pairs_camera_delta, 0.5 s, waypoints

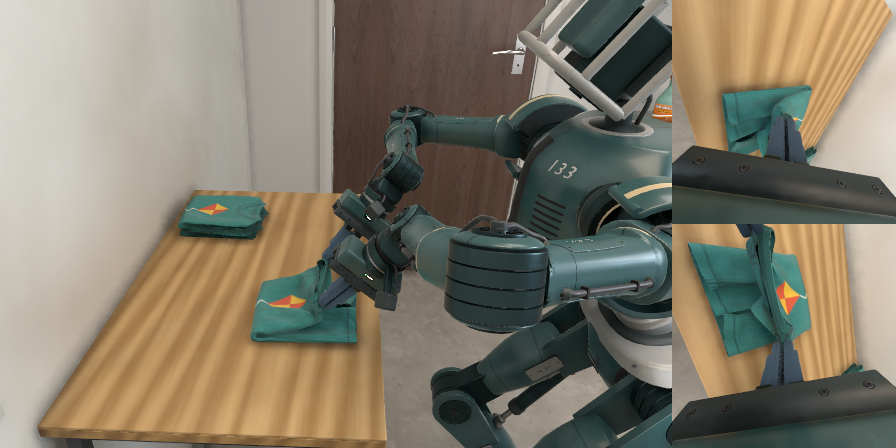R -11 60 1031, -64 74 20, -76 -59 -27, 4. L -12 127 902, -63 56 54, -76 -59 -27, 2. Base. Camera 1373, 1 -89 -46

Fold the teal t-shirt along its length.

R: position x=+13 y=+25 z=+13 rotation rx=+0.4 ry=-3.3 rz=+7.2 grip=+2 | L: position x=+14 y=+24 z=+12 rotation rx=+0.3 ry=-3.5 rz=+7.0 grip=-2 | base forward=+0 left=+0 turn_left=+0.0
